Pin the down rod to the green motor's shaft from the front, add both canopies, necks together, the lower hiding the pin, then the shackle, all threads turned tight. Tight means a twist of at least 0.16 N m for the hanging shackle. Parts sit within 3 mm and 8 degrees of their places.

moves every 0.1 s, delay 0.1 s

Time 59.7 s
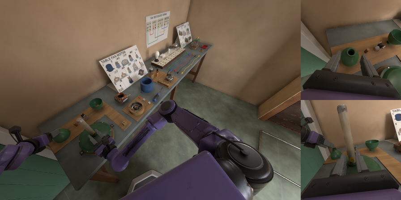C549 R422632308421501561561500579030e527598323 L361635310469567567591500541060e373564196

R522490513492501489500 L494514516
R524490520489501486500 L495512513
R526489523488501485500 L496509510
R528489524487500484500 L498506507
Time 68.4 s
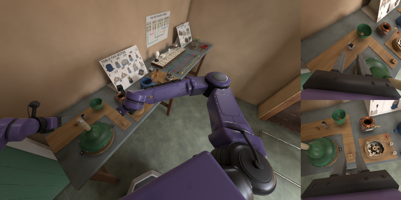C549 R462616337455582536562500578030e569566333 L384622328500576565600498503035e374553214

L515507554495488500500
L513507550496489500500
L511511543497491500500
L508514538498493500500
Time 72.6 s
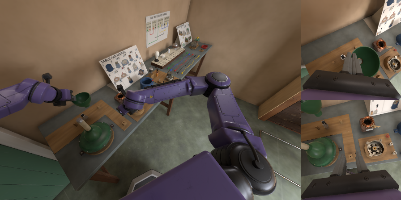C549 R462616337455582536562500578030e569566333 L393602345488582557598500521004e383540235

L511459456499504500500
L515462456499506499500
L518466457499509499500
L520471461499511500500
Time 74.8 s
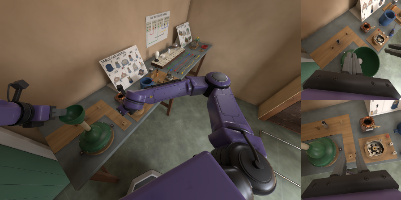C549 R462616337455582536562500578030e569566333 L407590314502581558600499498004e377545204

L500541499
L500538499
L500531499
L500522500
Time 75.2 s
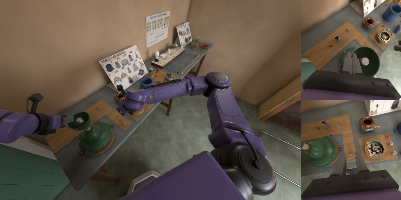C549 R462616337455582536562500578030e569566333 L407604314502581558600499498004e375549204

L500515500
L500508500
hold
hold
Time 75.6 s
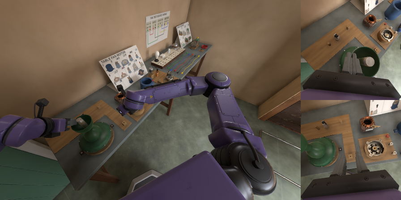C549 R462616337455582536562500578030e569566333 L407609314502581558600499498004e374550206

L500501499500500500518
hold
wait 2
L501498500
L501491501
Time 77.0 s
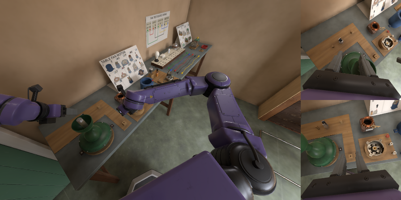C549 R462616337455582536562500578030e569566333 L401602324498585552599496511060e377542216

L475522536491481495500
L481521528491481495500
L485521520491481494500
L489521513491481494500
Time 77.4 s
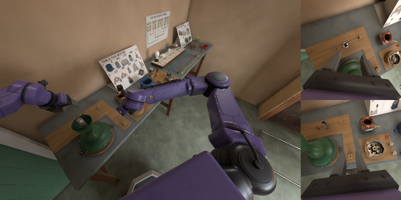C549 R462616337455582536562500578030e569566333 L392610337493592540593491535060e382540235

L492521509491481495500
L494520507490481495500
L494520507490481495500
L494520507490481495500
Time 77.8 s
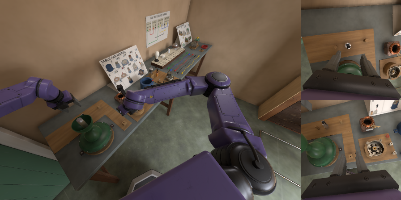C549 R462616337455582536562500578030e569566333 L388617342492596526581491558060e387543246

L495520507490481495500
L495519506491481495500
L495519506491482495500
L496521506492484495500
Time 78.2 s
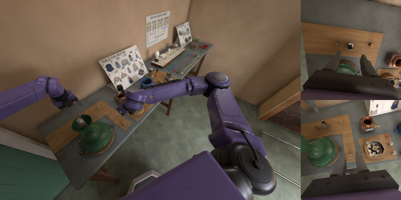C549 R462616337455582536562500578030e569566333 L386625344495599511564494577060e392549257

L497523505493486496500
L497527504495490497500
L498529502497494499500
L499526501498497499500
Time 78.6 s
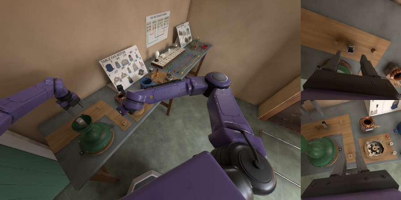C549 R462616337455582536562500578030e569566333 L385633346499600501548499588060e397557265

L500519500
L500510500
hold
hold
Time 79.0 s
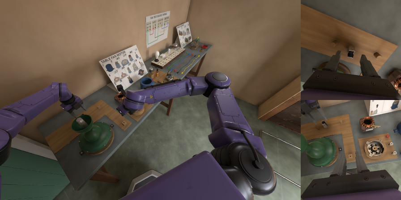C549 R462616337455582536562500578030e569566333 L385641347500600499545500589060e399563268

hold
hold
L499506500
L499513500500499501500
L500521500
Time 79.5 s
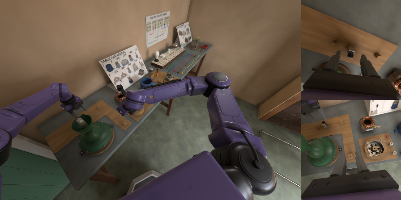C549 R462616337455582536562500578030e569566333 L384642347500600500545500589060e399563268

L500525501
L500527500
L500524500501500500500
L499519500
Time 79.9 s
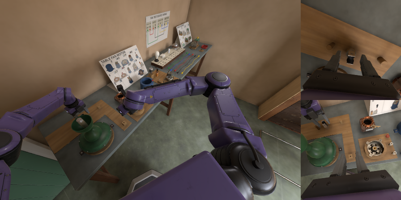C549 R462616337455582536562500578030e569566333 L384651347500600499545501589060e400569269

L500513500
L500507500
hold
hold
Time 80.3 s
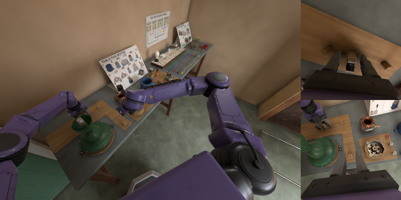C549 R462616337455582536562500578030e569566333 L384656347500600500545500589060e400572270

hold
L500500500500500500460
L500500500500500500460
L500500500500500500460
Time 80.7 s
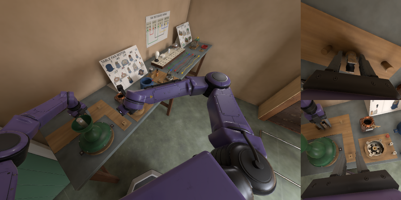C549 R462616337455582536562500578030e569566333 L384657347500600500545500589036e400572270

L500500500500500500490
L500500500500500500490
L500500500500500500490
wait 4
L500491500
L500481499500499500500
L503466497500498500500
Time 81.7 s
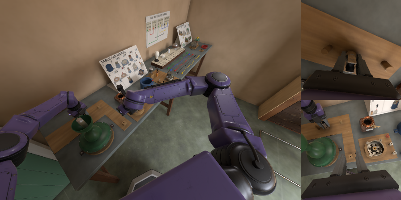C549 R462616337455582536562500578030e569566333 L384655347500600500545500589033e400572269

L507456493500496500500
L513447487500493500500
L517444482499490500500e489454479
L520443479499489499500e492453477
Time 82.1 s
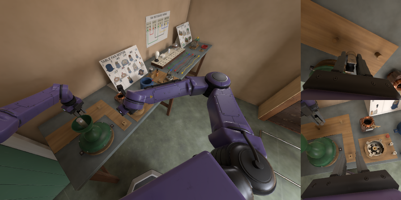C549 R462616337455582536562500578030e569566333 L387639344499600501539500592033e396560265

L521443479499489499500
L521442479499488499500
L521443478499488500500
L522444476499488500500
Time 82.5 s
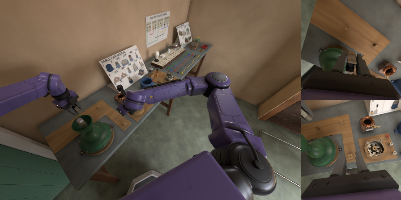C549 R462616337455582536562500578030e569566333 L395618336499600501525500597033e394544256

L525447474499488500500
L530453470499488499500
L534461466499489499500
L534471465499490499500
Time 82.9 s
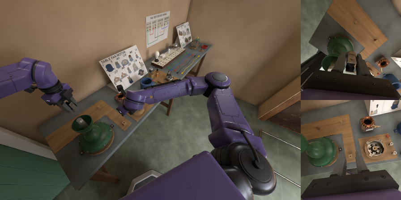C549 R462616337455582536562500578030e569566333 L404599326499600500510500600033e393532245

L532479467499491500500
L527491472499492500500
L521500478499494499500
L513508487
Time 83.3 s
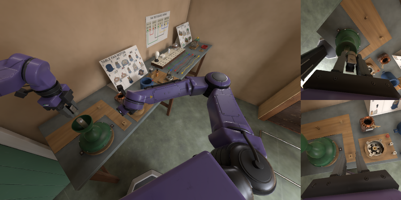C549 R462616337455582536562500578030e569566333 L415593315499600500498500600033e393525236

L507510494
L502508498
hold
hold
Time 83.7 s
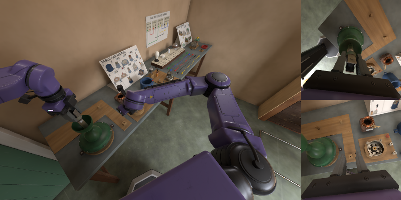C549 R462616337455582536562500578030e569566333 L418596312500600499497501600033e392526234

hold
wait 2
L500503499500500501500
L500507498
L500510498
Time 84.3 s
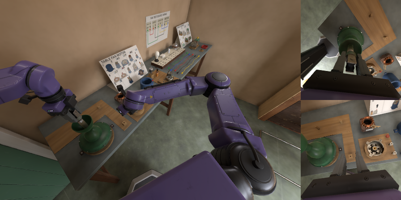C549 R462616337455582536562500578030e569566333 L418596312499600499497501600033e392526234

L500510499
L500510500
L500509500
L500506500
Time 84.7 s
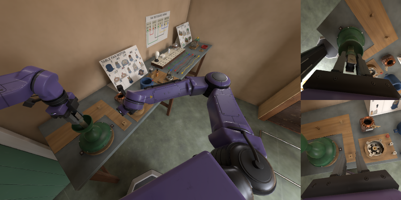C549 R462616337455582536562500578030e569566333 L418600312499600499497501600033e391527235

hold
hold
hold
L500503500500521500500
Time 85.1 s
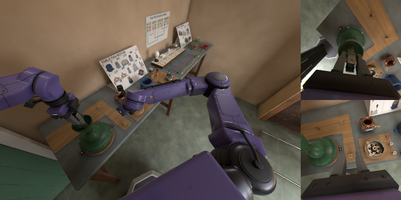C549 R462616337455582536562500578030e569566334 L418601312499600500497500600033e391528235

L500503500500543500500
L500503500500558500500
L499503500499560500500
L499503500499561500500
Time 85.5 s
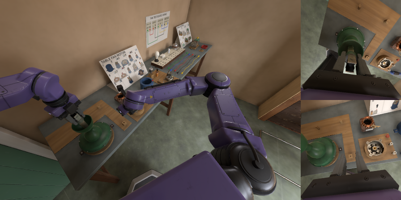C549 R462616337455582536562500578030e569566333 L418601312499600500547500588033e390528235

L499503499499561500500
L500503499499561500500
L500503499499561501500
L499503499499561501500e501500502
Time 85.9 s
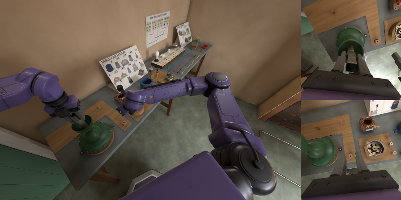C549 R462616337455582536562500578030e569566333 L418601312500600501596500529033e389530235

L499503499499561501500
L499503499499561501500
L499503500499561501500
L498503500499561501500
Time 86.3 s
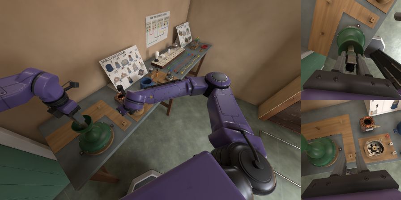C549 R462616337455582536562500578030e569566333 L418601312499600501589501454033e388530235

L498503500499561501500
L498503500499561501500
L498503500499560500500
L498503500499560500500
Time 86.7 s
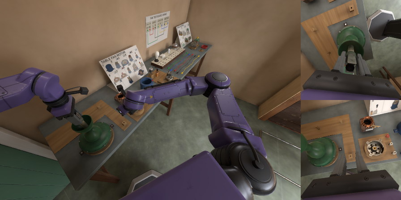C549 R462616337455582536562500578030e569566333 L418601312499600500530500405033e388531235

L499503500499561500500
L499503500499561500500
L499503500499561500500
L499503499499561500500
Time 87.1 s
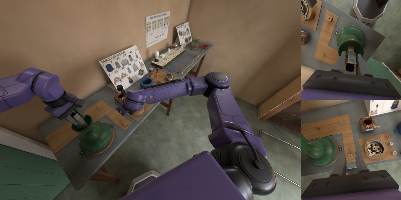C549 R462616337455582536562500578030e569566333 L418601312500600500455500411033e387532235

L499503499499558501500
L499503499499539501500
L499503500499519501517
hold
